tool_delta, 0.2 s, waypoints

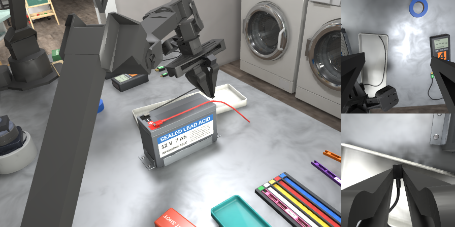R 53 353 617, 24 96 -11, -79 13 -60, 9. L -170 137 670, -5 100 -4, -34 3 94, 66. Camera 416, -6 55 83, 99 11 0

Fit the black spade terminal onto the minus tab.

R511515466494498526491 L500500500
